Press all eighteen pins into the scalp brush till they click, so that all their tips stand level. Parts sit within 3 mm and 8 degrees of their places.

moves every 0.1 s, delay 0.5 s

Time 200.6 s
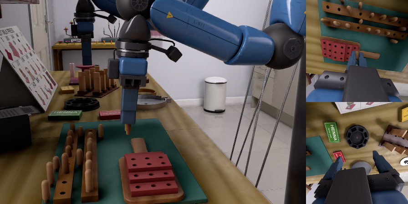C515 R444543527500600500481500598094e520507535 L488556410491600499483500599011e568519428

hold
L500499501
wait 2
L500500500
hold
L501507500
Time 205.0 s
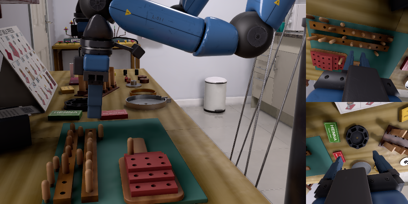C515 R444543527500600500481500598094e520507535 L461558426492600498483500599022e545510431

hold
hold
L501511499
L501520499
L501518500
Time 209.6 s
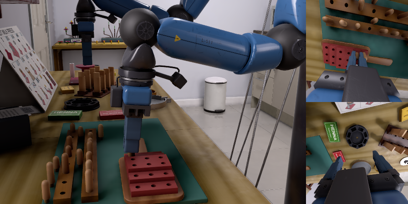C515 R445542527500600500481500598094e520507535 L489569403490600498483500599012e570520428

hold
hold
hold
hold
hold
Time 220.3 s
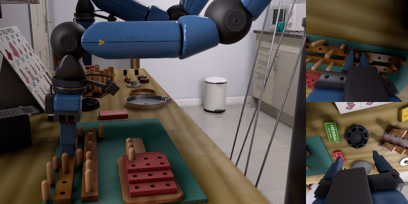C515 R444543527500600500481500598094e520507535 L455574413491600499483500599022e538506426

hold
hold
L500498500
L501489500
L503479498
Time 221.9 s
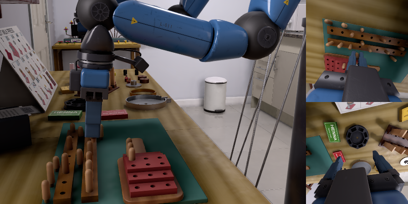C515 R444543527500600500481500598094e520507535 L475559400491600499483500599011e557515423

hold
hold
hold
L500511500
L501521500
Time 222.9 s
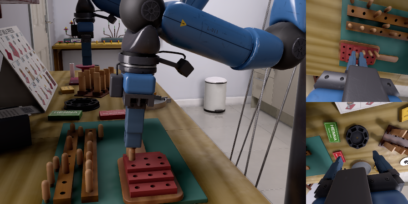C515 R444543527500600500481500598094e520507535 L491562390492600499483500599011e568519424

L501508500
L501502500
L500497500
L500496500
hold
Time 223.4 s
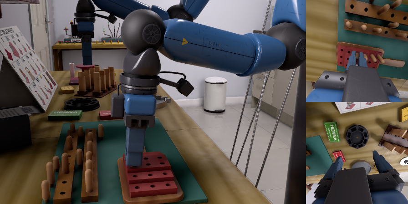C515 R445542527500600500481500598094e520507535 L491568390491600498483500599011e568519424

L501496500
hold
hold
hold
L500501500
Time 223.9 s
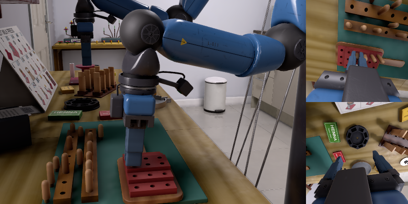C515 R444543527500600500481500598094e520507535 L491568390492600499483500599011e568519424

L500503500500500500510
L500502501500500500505
hold
hold
L501499501
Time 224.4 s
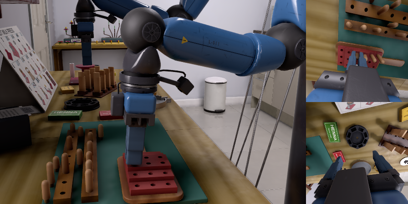C515 R444543527500600500481500598094e520507535 L491568390492600499483500599011e568519424

L501489501
L498478501
L487476507
L475481514500500500506
L465492520
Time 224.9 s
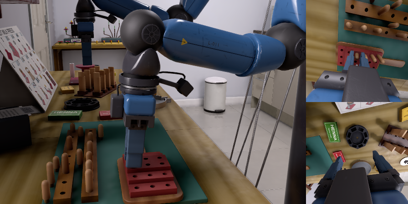C515 R444542527500600500481500598094e520507535 L491568390492600499483500599016e568519424

L459502523
L459509523
L462512521
L471512517
L480511512
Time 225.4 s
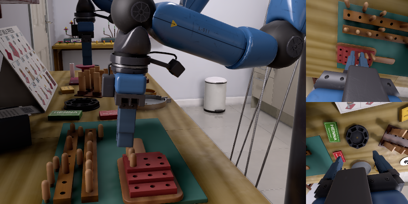C515 R444542527500600500481500598094e520507535 L481559395492600498483500599022e560516423

L490507506500499501500
hold
hold
hold
hold
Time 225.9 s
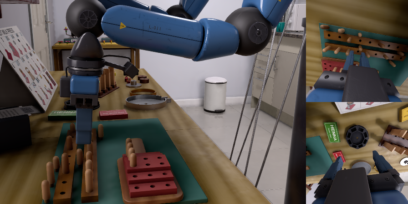C515 R444543527500600500481500598094e520507535 L464564405492600498483500599022e545510424

L500510500
L501519500
L501518500
L501511500
L500505500
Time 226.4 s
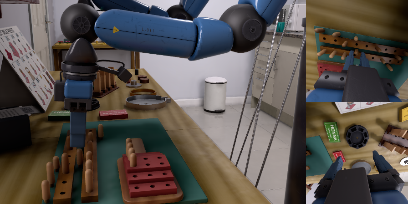C515 R444543527500600500481500598094e520507535 L462566406491600498482500598022e545510424

hold
hold
L501499500500500500478
hold
hold
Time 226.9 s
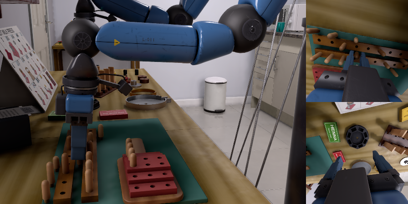C515 R444543527500600500481500598094e520507535 L462573406492600498482500598022e545510424

hold
hold
hold
L500498500
L500490500
L501480499
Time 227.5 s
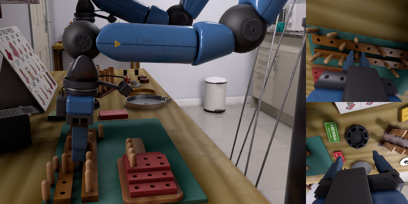C515 R444543527500600500481500598094e520507535 L462573406492600498482500598012e545510424

L508473494
L516469488
L524475483
L530483478
L533490475
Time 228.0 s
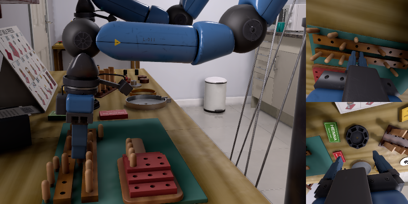C515 R444543527500600500481500598094e520507535 L462570406491600498482500598011e546510424

L534494474
L533498474
L532501476
L526502481
L519503486
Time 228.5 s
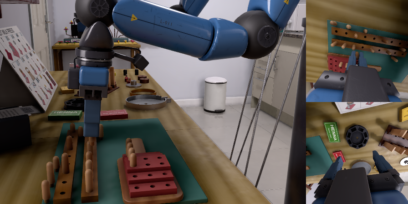C515 R444543527500600500481500598094e520507535 L476557396491600499482500598011e555514422

L509502493
L502500498
hold
L500500500
L500502500
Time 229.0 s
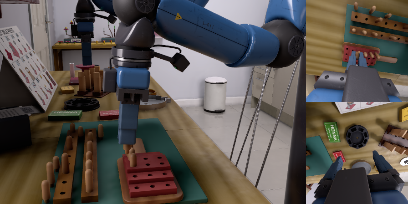C515 R444542527500600500481500598094e520507535 L491557385491600499482500598011e565518421

L501509499
L501516499
L500518500
L500516500
L500513500
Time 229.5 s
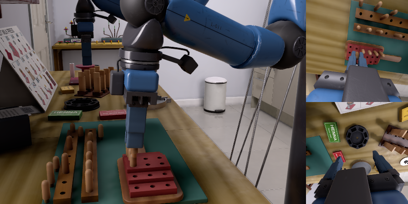C515 R444543527500600500481500598094e520507535 L492557383492600498482500598011e566518421

L500511500
L501512500
L501516500
L501514500
L501511500
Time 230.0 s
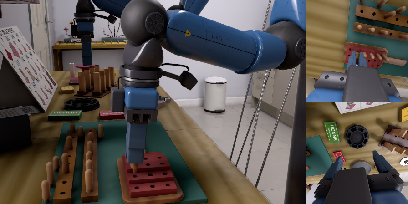C515 R444543527500600500481500598094e520507535 L492566383492600498482500598011e567518421

L501502500
L501496500
L501495500
L500495500
hold
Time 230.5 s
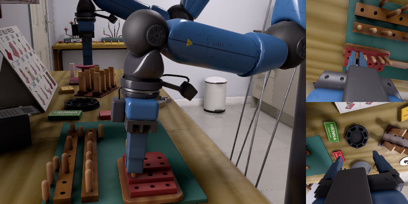C515 R445542527500600500481500598094e520507535 L492569383491600498482501598011e567518422

hold
hold
hold
L500502500
L501504500500500500510
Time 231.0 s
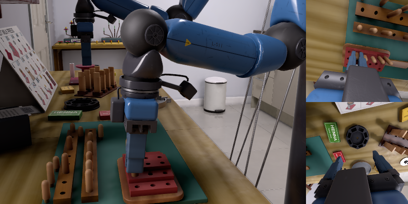C515 R444543527500600500481500598094e520507535 L492568383491600498482500598011e567518422

L501502500500500500505
hold
hold
hold
hold
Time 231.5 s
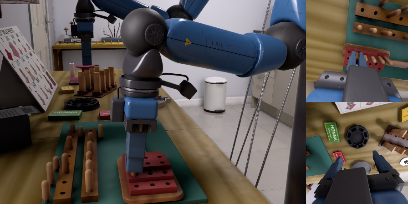C515 R444543527500600500481500598094e520507535 L492569383491600498482500598011e567518422

L500498500
L500487500
L497478501
L480480502
L461487503500500500506
L451494503
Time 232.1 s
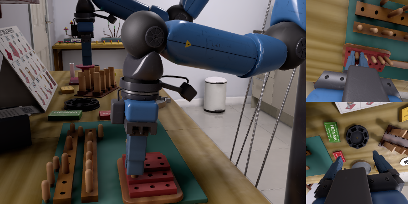C515 R444543527500600500481500598094e520507535 L492569383492600498482500598016e567518422

L448500504
L449503504
L453505504
L462505503
L473504502
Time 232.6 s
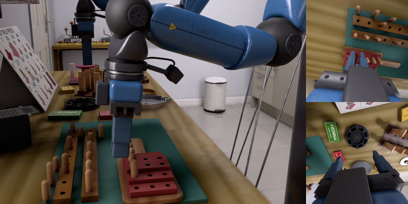C515 R444542527500600500481500598094e520507535 L480561384491600498482500598016e554513418

L486503501
hold
hold
hold
hold
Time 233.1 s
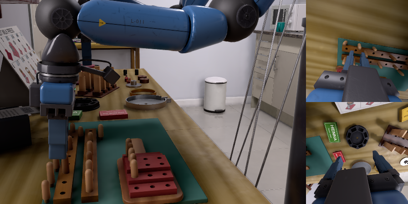C515 R444543527500600500481500598094e520507535 L454563386492600498482500598022e534500414

L500511500
L500522501
L500520501
L500512500
L501505500
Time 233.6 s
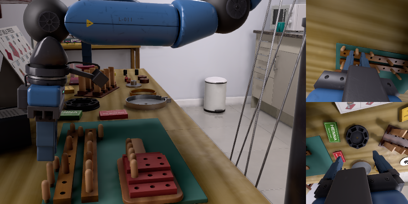C515 R444543527500600500481500598094e520507535 L453564386491600498482500598022e533499414

hold
L500499500
L500499500500500500478
hold
hold
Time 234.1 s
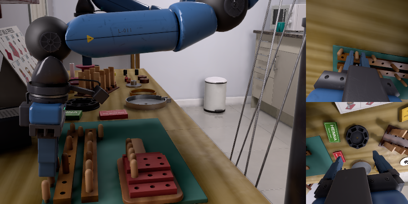C515 R444543527500600500481500598094e520507535 L453572386492600498482500598022e532498413

hold
hold
hold
L500498500
L500489500
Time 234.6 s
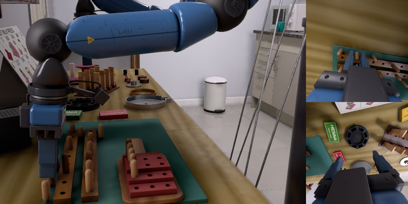C515 R444543527500600500481500598094e520507535 L453572386491600498482500598012e532498413

L502480500
L512475497
L524473494
L535479492
L541487491
L544492489
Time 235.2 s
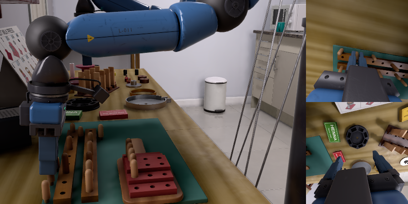C515 R444543527500600500481500598094e520507535 L453568386491600498482500598011e534500414

L544494489
L544496490
L542498490
L534499492
L524499494
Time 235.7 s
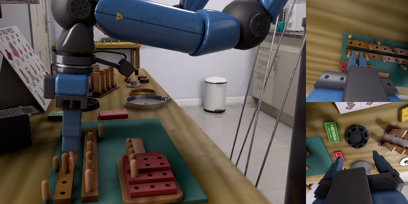C515 R444543527500600500481500598094e520507535 L472557382491600498482500598011e549510415

L512500497
hold
L500500500
hold
L500501500
